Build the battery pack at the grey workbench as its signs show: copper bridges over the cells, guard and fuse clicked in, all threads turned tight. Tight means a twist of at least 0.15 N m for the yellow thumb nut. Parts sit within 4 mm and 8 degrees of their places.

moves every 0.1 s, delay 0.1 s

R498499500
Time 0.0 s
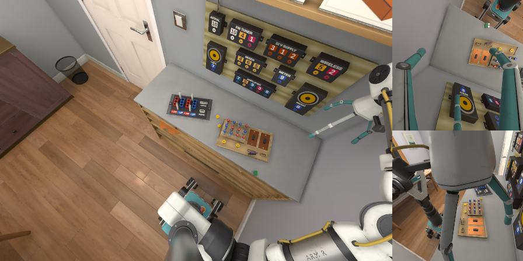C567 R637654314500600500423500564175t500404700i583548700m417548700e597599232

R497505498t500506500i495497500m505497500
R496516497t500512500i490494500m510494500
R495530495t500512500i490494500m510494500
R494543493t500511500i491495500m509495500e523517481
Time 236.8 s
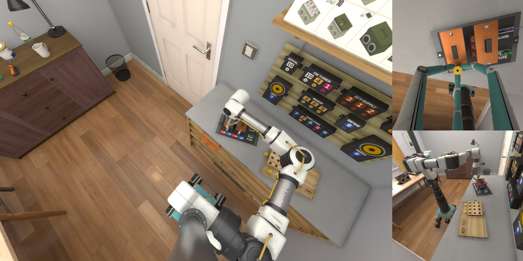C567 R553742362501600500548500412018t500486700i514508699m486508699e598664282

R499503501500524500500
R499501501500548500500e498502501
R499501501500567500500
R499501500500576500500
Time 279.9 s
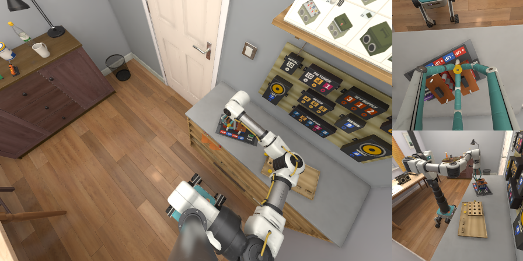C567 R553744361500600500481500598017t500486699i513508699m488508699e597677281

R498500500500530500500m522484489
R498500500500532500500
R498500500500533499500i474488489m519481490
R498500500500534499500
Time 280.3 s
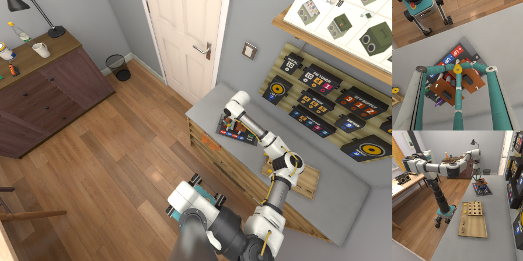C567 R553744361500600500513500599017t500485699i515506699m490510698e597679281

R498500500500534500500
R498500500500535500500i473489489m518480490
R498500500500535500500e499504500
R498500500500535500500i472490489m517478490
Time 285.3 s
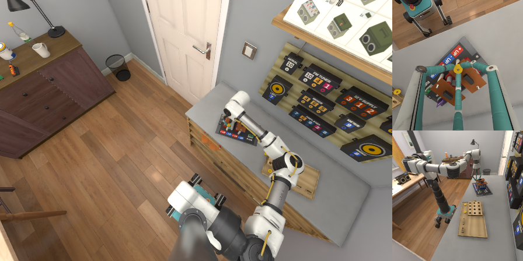C567 R553744361500600500511500599017t500486698i516504698m490509698e597678281

R497499501500518500500i472493490m515483492
R496500501500518500500
R497500501500518500500i471495489m514481491
R498500501500518500500t500519493i473496490m515479491
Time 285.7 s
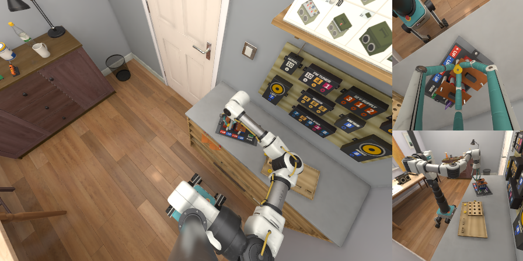C567 R553744361500600500529500596017t500485699i515503698m490510698e596679281

R498500501500518500500i472498490m514478491
R498499501500518499500
R498499501500518499500i471500491m513476491
R498499501500518500500t501519493i471501490m512474490
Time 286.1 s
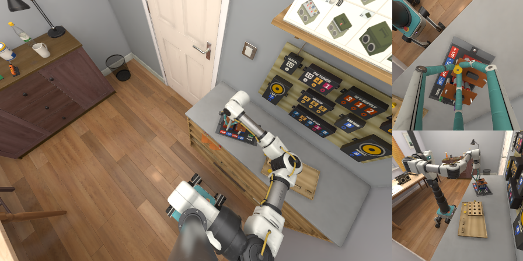C567 R553744361500600500546500589016t500486698i515501698m490511698e596680281

R498499501501514500500t501519493i471503490m511473490
hold
Rt501519493i470504490m511472490
R499499500500502500500
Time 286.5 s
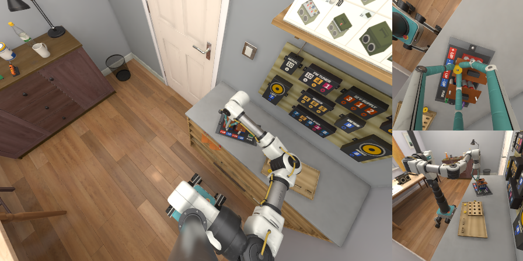C567 R552744361500600500556500583016t500486698i514502697m490511698e596681281

Rt501519493i470506490
hold
Rt501514495i479498493m513484493
Rt500505498i492501498m503492498
Rt500499500i500501500m499500500
Rt500499500i500502500m498500500
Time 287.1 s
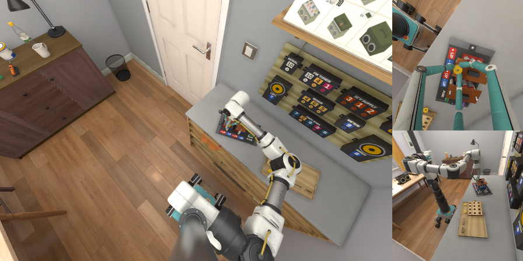C567 R553744361500600500556500583017t500485698i515501698m490512698e596681281

Rt500499500i501502500m497500500
R498500500t500498500i501503500m497500500
Rt500495500i503505500m495501500
Rt500495501i503507501m494500501
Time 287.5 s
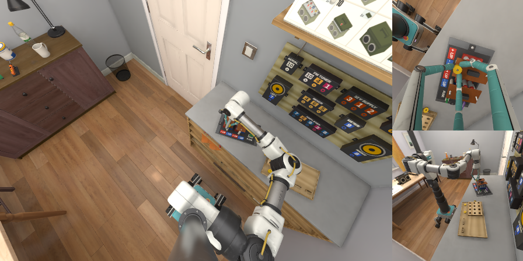C567 R553744361500600500556500583023t500482699i517503698m487512698e596681281

Rt500496501i502506502
Rm497499501
R499499500500499500500i501502500m498500500
R499498500500494500500i500502500m498500500
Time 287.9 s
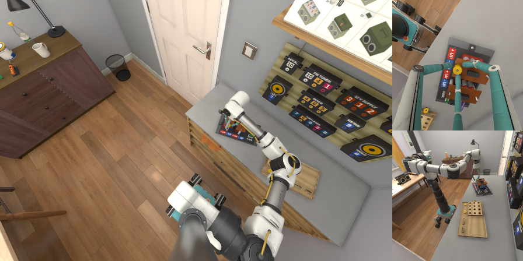C567 R553744361500600500557500583032t500477699i520510700m481512699e596681281

R499496499500487500500
R499497499500476500500e502492501
R499498499500467500500
R499499500500460500500
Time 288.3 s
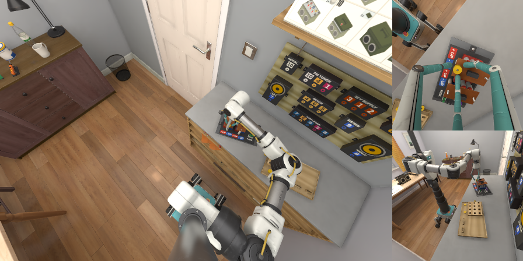C567 R553744361500600500547500588034t500477699i520512699m480512699e596680281

R499499500500457500500t500503500i498499500m502499500
R499500500500456500500t500503499i496498499m503498499
R499500500500457500500t500509498i489494497m511494497
R499500500500468500500t500504500i497498500m503498500
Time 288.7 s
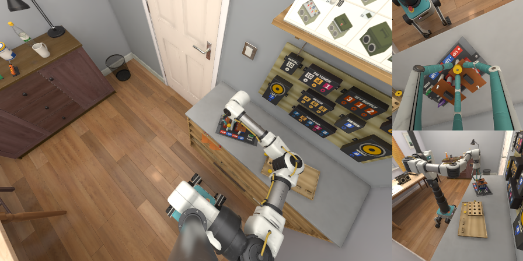C567 R553744361500600500498500600027t500480699i517510699m482511699e597677281

Rt500502501i499499501m501499501
Rt500502499i496497499m504498499
Rt500510496i486491495m514492495
Rt500518493i478486490m523487490
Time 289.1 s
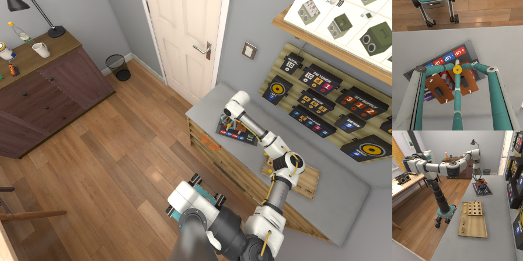C567 R553744361500600500476500597020t500484699i513509699m486508698e597677281

R499499499500501499500i478486490
R499499499500505499500
R499499499500509499500m520487491
R499499500500513500500
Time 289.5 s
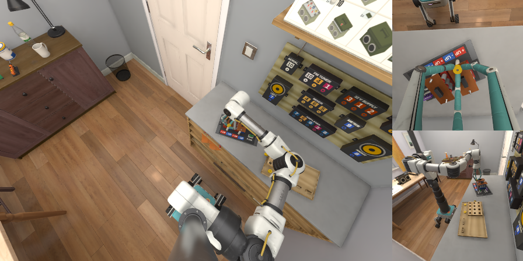C567 R553744361500600500477500597017t500485698i512509698m487508698e597677281

R499499500500516500500e500500500
R499499500500517500500
R498499499500517500500m518485491
R498499499500517500500
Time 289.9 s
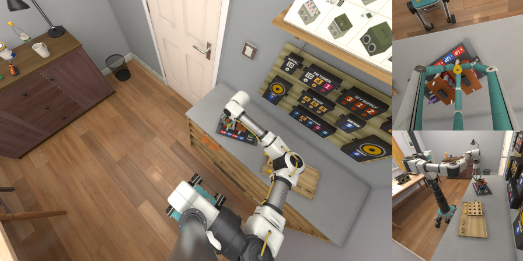C567 R553744361500600500495500600017t500485698i514506698m489509698e597677281

R498499499500517500500i476490490m516483492
R498499499500518500500
R498499499500518500500i475491490m514481492
R497499500500518500500
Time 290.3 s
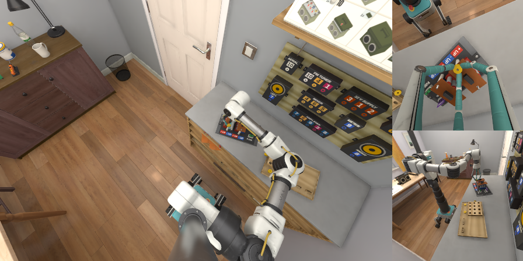C567 R553744361500600500513500599017t500485698i515505698m491511698e597678280

R497499500500518500500i473494490m512479492
R497499500500518500500
R496499500500518500500i471496490m511479492
R497499500500518500500
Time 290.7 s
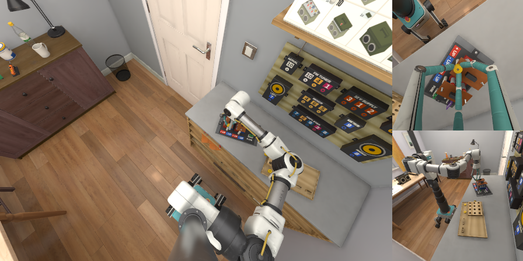C567 R553744361500600500532500595017t500485698i516504698m490510698e596679281

R497499500500518500500t501517494i471498490m511477492
R498499500500518499500
R498499500500517499500t501517494i472501490m512475491e499500500
R499499500500512500500t501516494i471502490m511473491
